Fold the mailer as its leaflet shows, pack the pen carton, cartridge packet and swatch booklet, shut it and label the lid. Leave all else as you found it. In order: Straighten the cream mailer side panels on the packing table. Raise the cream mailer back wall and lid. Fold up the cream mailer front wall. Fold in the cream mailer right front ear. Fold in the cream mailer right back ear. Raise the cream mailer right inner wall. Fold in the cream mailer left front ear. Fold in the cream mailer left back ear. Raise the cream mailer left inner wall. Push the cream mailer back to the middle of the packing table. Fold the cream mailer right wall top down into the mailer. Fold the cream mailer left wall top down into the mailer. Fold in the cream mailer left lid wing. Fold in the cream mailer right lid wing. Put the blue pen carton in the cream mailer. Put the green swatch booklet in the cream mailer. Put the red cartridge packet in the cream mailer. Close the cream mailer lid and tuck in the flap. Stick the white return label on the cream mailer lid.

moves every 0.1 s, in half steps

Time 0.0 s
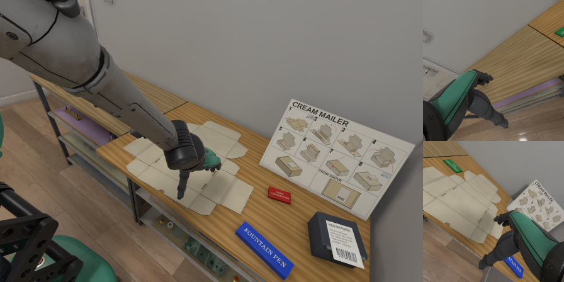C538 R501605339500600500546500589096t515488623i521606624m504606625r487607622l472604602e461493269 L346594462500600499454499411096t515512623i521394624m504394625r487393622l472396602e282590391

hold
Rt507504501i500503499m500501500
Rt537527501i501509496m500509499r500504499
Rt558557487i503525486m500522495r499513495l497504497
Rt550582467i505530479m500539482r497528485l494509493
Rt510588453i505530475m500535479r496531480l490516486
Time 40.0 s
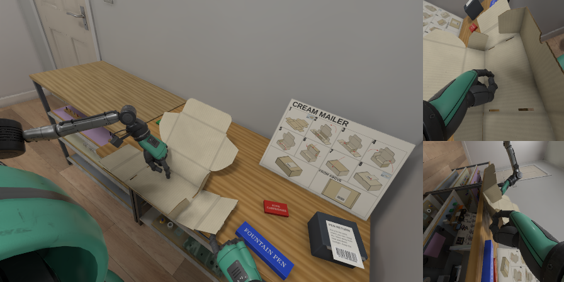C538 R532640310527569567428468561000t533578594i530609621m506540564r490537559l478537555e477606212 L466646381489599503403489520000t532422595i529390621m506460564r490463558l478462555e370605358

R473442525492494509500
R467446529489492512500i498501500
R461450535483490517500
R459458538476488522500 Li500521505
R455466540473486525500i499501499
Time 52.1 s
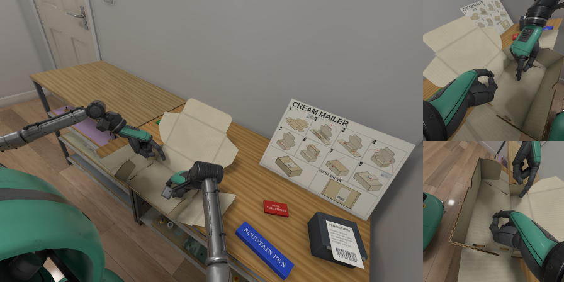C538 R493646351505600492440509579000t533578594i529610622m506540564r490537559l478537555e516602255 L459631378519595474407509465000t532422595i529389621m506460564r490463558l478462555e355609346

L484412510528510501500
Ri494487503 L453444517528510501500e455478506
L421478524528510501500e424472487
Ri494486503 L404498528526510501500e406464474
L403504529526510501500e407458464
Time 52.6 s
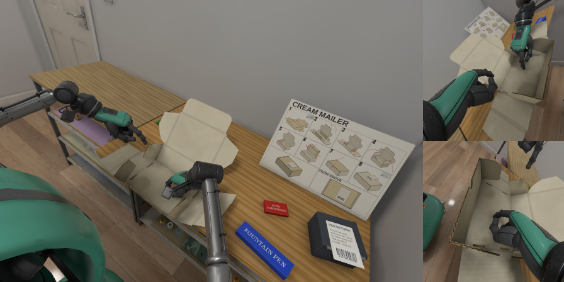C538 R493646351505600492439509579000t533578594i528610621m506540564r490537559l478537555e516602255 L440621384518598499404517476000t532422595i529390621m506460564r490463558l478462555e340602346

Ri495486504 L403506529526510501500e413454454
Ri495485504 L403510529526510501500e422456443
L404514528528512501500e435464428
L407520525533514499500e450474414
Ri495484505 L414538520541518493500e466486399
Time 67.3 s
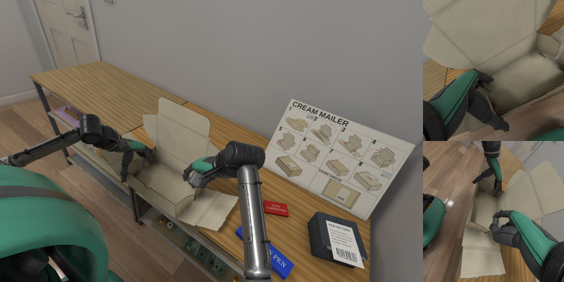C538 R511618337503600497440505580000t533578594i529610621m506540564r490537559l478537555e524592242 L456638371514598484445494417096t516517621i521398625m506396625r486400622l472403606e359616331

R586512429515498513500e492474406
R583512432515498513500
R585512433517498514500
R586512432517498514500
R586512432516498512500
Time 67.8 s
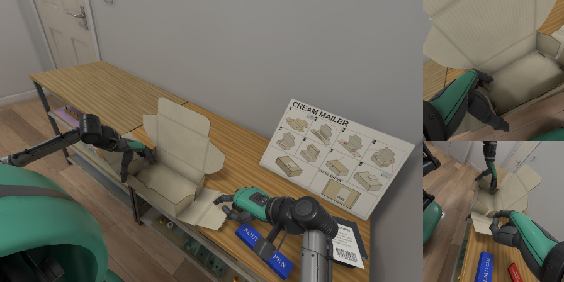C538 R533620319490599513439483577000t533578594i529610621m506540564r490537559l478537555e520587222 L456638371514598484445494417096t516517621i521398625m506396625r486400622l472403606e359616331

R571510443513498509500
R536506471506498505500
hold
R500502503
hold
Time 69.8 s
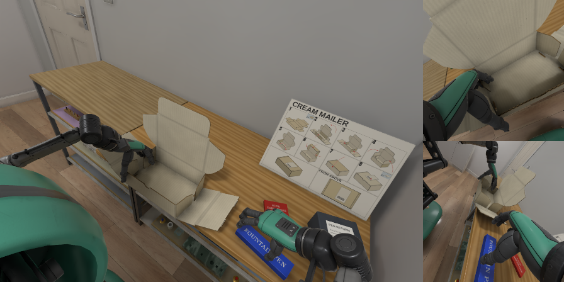C538 R544629313483597519435475572081t515498624i524592625m506595625r490540566l479539559e520590225 L456638371514598484445494417096t516517621i521398625m506396625r486400622l472403606e359616331

R494550537502486501500t500511500i500495500m500489500
R483532541505484504500t500505500i500496500m500495500
R473510540506484508500t500501500i501500500
R466490536509484511500t500506500i500496500m500498500r500500499l500500499
R460476534509484511500t500501500i500499500m500498500r499500500l501500500
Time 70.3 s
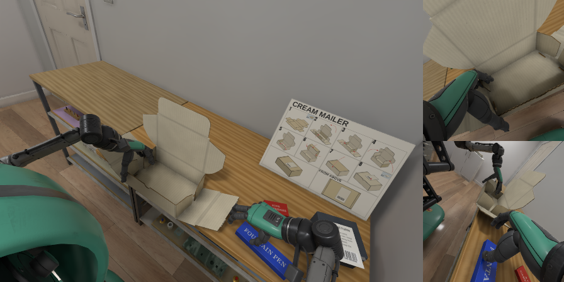C538 R539636323475594521427467560064t515507624i524586626m506587625r490540566l479539560e520595237 L456638371514598484445494417096t516517621i521398625m506396625r486400622l472403606e359616331

R454466537508484509500t500504500i500498500m500497500l500500499
R450462539506486508500t500499500i500501500m501501500l500500501
R446460538503488505500
R443462538500490500500t500499500m501503501r501500500
R442468539497494495500
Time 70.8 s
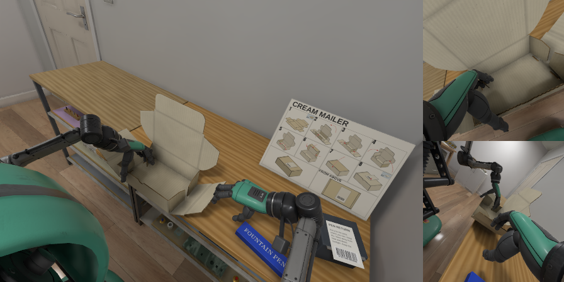C538 R527626332467592522423460550059t515509624i524584626m506582625r489540566l478539560e520597244 L456638371514598483445493417096t514517621i521398625m505395625r487402622l472403606e359616331

R440474538492498491500m500504501
R439476537491500486500
R443480535492500485500 Lt503497502i500496499m500497500r500493499l500495497
R450486530493500486500m500500499 Lt502499501i500494498m500495499r500490499l500491495
R463494524495500490500 Lt500499500
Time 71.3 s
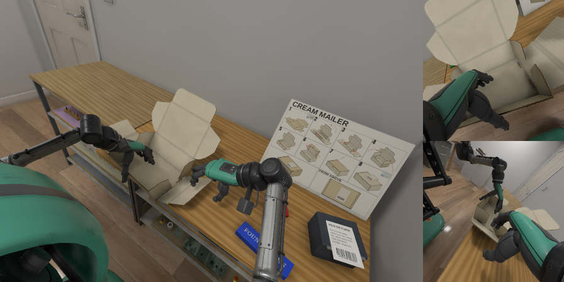C538 R510620343478597514418474551061t515509624i524584626m507586626r491540566l479539560e520597249 L456638371514598483445493417096t516515622i521395624m504393625r488396621l473400605e359616331

Rm500499500 Lt498501499i500495498r500495499
R496500502m500499500 Lt499500500i500498499l499497498
Rl500500499
Li500500499r500499500l500498499
R495500503498500499500 Lt500499500
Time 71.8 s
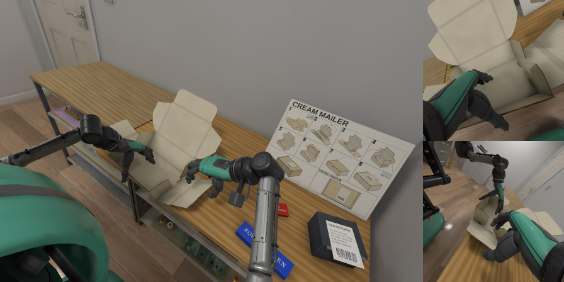C538 R508620344480597513418476551060t515509624i524584626m507585625r491540566l479539560e520597251 L456638371514598483445493417096t515516622i521394624m504391624r487391620l472395602e359616331

R482500511497500497500
R471502518497500495500 Ll500501500
R470510519495500493500 Ll500501500
R470516519494500492500
R471520518495500490500
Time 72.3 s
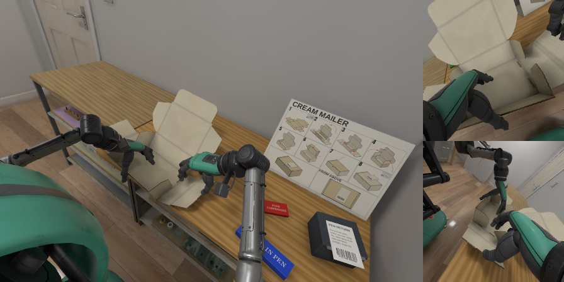C538 R502621348484598509417482552060t515509624i524584626m507584625r491540566l479539559e519598255 L456638371514598483445493417096t515515622i521396625m504391624r487390620l472394600e359616331

R478518513498500493500
hold
hold
hold
R500500500
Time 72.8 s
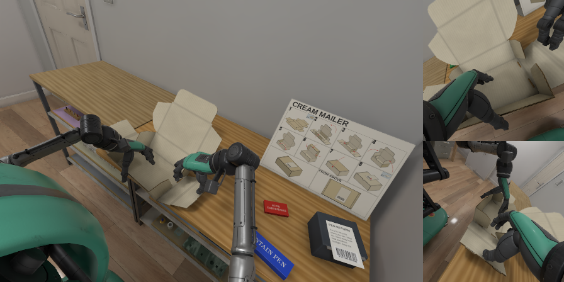C538 R499624350488599508416486552060t515509624i524584626m507584625r491540566l479539559e519599257 L456638371514598483445493417096t515515622i521396625m504391624r487390620l472393600e359616331

R497496500498502499500 L500496500t500501499i500493497m500499499r500499499l500499500
R494476495494512495500 L498472499496502510500t500508496i500489495m500493496r500494496l500495497
R491454492489526488500 L496444499492506522500t500511494i500485492m500490493r500491493l500490492
R479456509486534485500 L497426513489508528500t502515491i500484490m500488491r500488491l499487488
R468470531486534485500 L499422531488510529500t500514489i500482486m500488490r500487490l497487486
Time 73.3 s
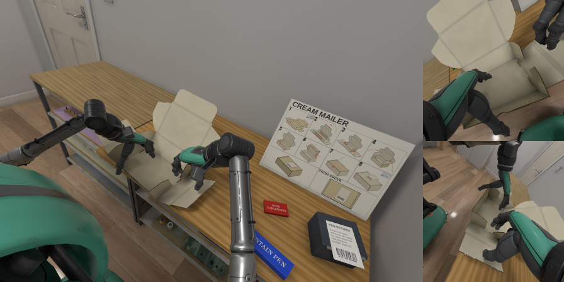C538 R497617350496600502425496566060t515509624i524584626m507584625r491540566l479539559e520597257 L455628372501598478444482419096t516526616i521383619m504382617r487382614l472384593e368615339

R460484550486532485500 L505426552488508529500t499510491m500490492
R457494555488530487500 L510434565489508528500t499505494i501492492m500492494r500492494
R470498538492520491500 L507458546493506518500
R488498514498508496500
hold
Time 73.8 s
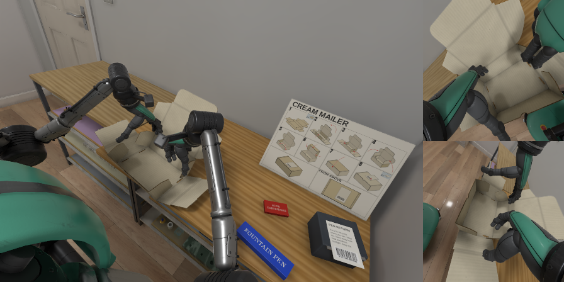C538 R489615360505600492441509580060t515509624i524584626m507584625r491540566l479539559e518597270 L455615383481594471444465425096t515536606i521371607m504370609r487370605l469375583e384607355

L500498497
hold
hold
L498500499
L497498497
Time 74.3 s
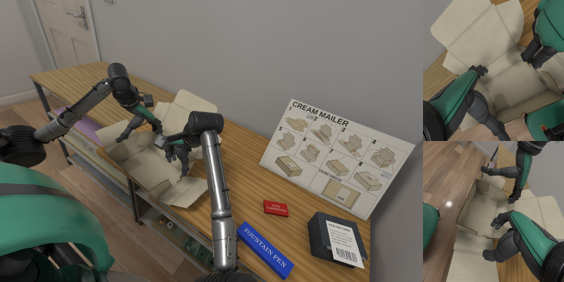C538 R489615360505600493441509580060t515509624i524584626m507584625r491540566l479539559e518597270 L455615383481594471444466424096t515536606i521370607m504370608r487369605l469375583e384607354

L497496497
hold
hold
hold
Rt510506501i500507499m500502501
Rt538526496i501520497m500517502r499498510l500500502
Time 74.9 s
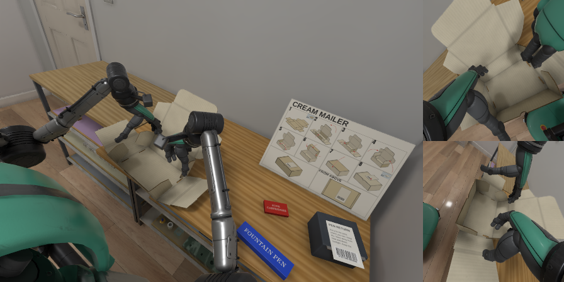C538 R489615360505600493441509580060t517510625i524586625m507585625r491540566l479539559e518597270 L455615383481594472444466424096t515536606i521370607m504370608r487369605l469375583e384607354

Rt554549481i502545483m499542496r497519544l498503523
Rt543567463i503548475m498552487r492568551l489533544
Rt506571454i501532480m498548477r493600521l484571532
Rt487550465m499523485r495582492l484575506 L500500500
Rt491520485i500507493m499510491r499539481l489547486
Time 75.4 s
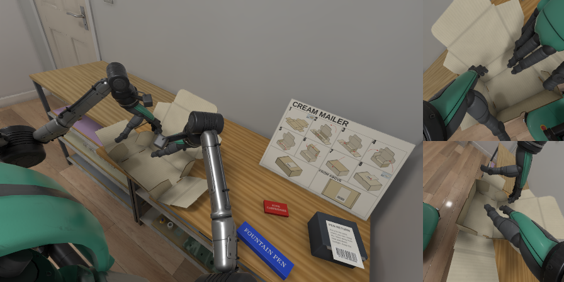C538 R489615360505600493441509580032t566596579i526639602m505648608r483631610l464602601e518597270 L455615383481594472444466424096t515536606i521370607m504370608r487369605l469375583e384607354

Rt494504499i501502498m500499500r500512490
Rt496494509i502493507m500462519r501487509l499502498
Rt488488515i502478518m500409506r504433516l503469514
Rt480482516i502473519m501398462r507400484l513429500
Rt475483510m501434442r506418448l516425468
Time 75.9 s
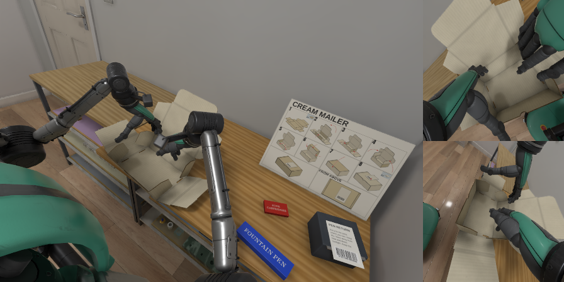C538 R489615360505600493441509580000t550589591i529622615m505559612r487573617l470583604e518597270 L455615383481594472444466424096t515536606i521370607m504370608r487369605l469375583e384607354

Rt484490504i500488506r504465441l507453453
Rt491496501l505489464
Rt499498501m500500493r500501490l503501486
R499500502m500501495r500500498l502501495
R478514516494504498500t500499500
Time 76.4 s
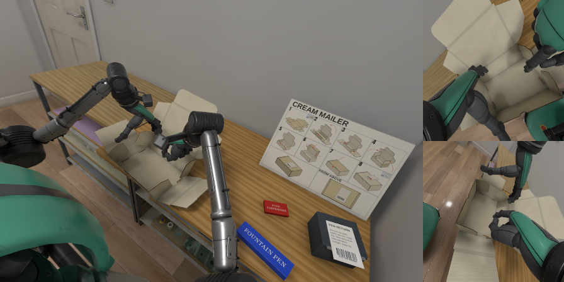C538 R489615360505600493441509580000t533579595i529611621m505540565r490538559l478537555e518597270 L455615383481594472444466424096t515536606i521370607m504370608r487369605l469375583e384607354

R451532535490508494500i500499500
R447554536491508492500
R464572527494506495500
R481582513497502497500
R490584505
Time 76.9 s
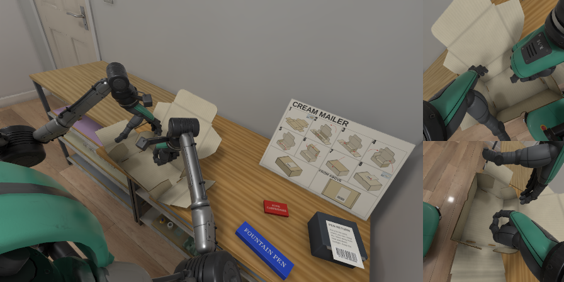C538 R479628366509598485446517582000t533579595i529610621m505540564r490537559l478537554e511600277 L455615383481594472444466424096t515536606i521370607m504370608r487369605l469375583e384607355

R496578502
R499566502
R501546498
R504528495
R505518494
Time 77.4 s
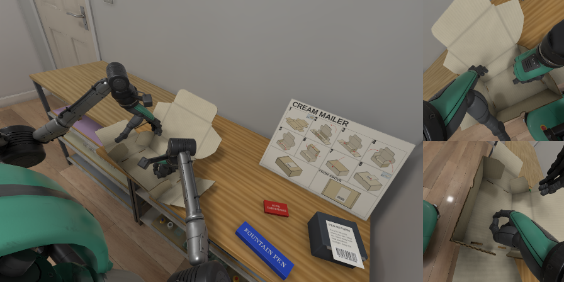C538 R479645367509599487446516582000t533579595i529610621m505540564r490537559l478537554e509603274 L455614382481594472444466424096t515536606i521370607m504370608r487369605l469375583e384607354

Ri500499501
hold
hold
R516514482494498495500i499498501
R532514467494496495500
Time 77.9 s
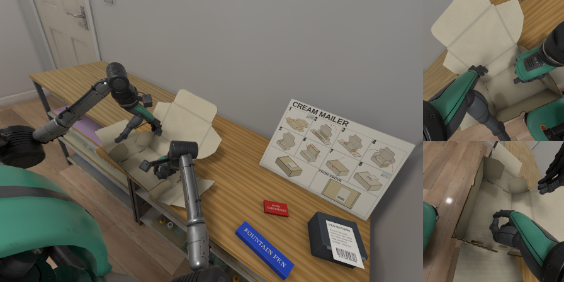C538 R480645366508599488445514582000t533579595i529615619m505540564r490537559l478537554e509603272 L455615382481594472444466424096t515536606i521370607m504370608r487369605l469375583e384607354

R540512460494496495500i499494503
R543510460494494495500i499490505
R543508460493494496500i498487506
R540508460493496496500i498487505
R540508460495494496500i498485506
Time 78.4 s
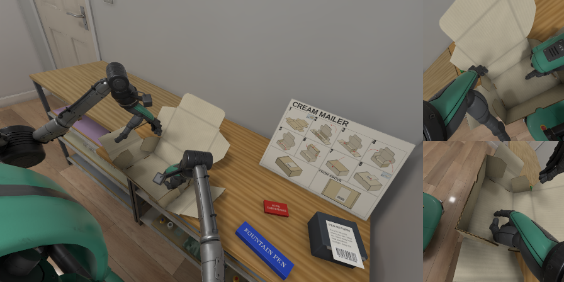C538 R489646358508599488441514580000t533579595i530618618m505540564r490537559l478537554e515602263 L455614382481594472444466424096t515536606i521370607m504370608r487369605l469375583e384607354

R540510463495494496500i498484506
R528510474i499486505
Ri498484505
R507510492
Ri498484505
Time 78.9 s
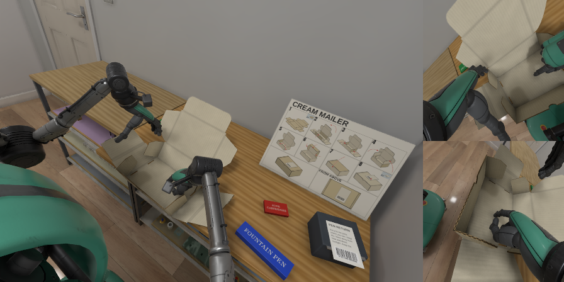C538 R494646352508599489439513578000t533579595i529614619m505540564r490537559l478537554e517600258 L455615382481594472444466424096t515536606i521370607m504370608r487369605l469375583e384607354

Ri499485505
Ri499485505
Ri499485505 L503506503502502501500
R505514494i499484505 L507534517503510503500
R505518494i499483506 L507556525503516505500
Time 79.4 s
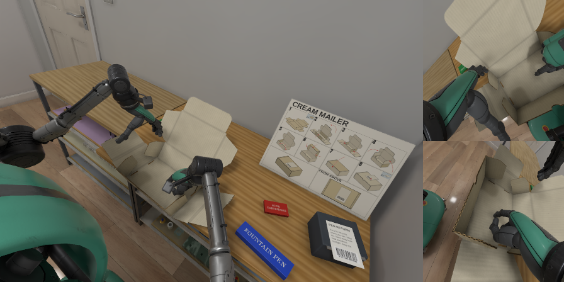C538 R494645353508599489439513578000t533579595i529614620m505540564r490537559l478537554e517600258 L455618384479594473442466426096t515536606i521370607m504370608r487369605l469375583e383607355

R507522492 L502554513503514505500
R505524491i498482506 L496540499505508504500
R505524491i497481506 L492530491505504504500
L492528488503502503500
L491532486502502504500
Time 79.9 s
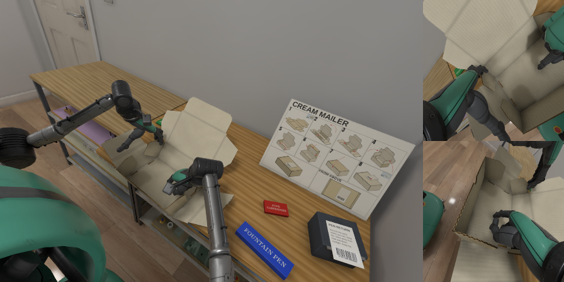C538 R494646353507599491439511579000t533579595i529612621m505540564r490537559l478537554e517600257 L455627385475595479438468429096t515536606i521370607m503366605r487369605l469375583e378609353

L489534485501502508500m502506505
L492530488501504517500m503510508
L493526486503504524500m503512509
Ri498481505 L491524479500502524500m503518513r502501501
L488528474499498520500m503521514r503501501
